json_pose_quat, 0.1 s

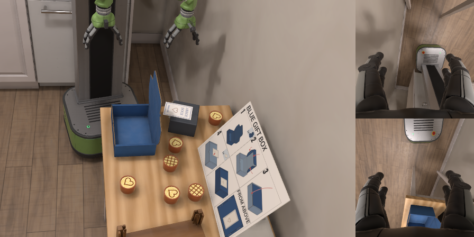R 372 -110 173, 0 0 -100, 0 100 0, 126, tips 18 -74 147, 18 74 147, -18 74 147, -18 -74 147. L 376 263 127, 0 0 -100, 0 -100 0, 126, tips 18 74 147, 18 -74 147, -18 -74 147, -18 74 147. Base. Camera 1799 -493 1264, -61 35 -71, 36 92 14
{"right": {"position": [0.372, -0.110, 0.173], "rotation": [0.001, 0.000, -1.000, 0.000], "gripper": 0.126, "thumb": [0.018, -0.074, 0.147], "index": [0.018, 0.074, 0.147], "middle": [-0.018, 0.074, 0.147], "ring": [-0.018, -0.074, 0.147]}, "left": {"position": [0.376, 0.263, 0.127], "rotation": [0.000, -1.000, 0.000, 0.001], "gripper": 0.126, "thumb": [0.018, 0.074, 0.147], "index": [0.018, -0.074, 0.147], "middle": [-0.018, -0.074, 0.147], "ring": [-0.018, 0.074, 0.147]}, "base": [0.000, 0.000, 0.000]}

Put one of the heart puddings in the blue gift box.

{"right": {"position": [0.369, -0.109, 0.174], "rotation": [-0.001, 0.000, -1.000, 0.001]}, "left": {"position": [0.373, 0.263, 0.128], "rotation": [0.000, -1.000, 0.000, -0.001]}, "base": [0.013, -0.002, -0.010]}
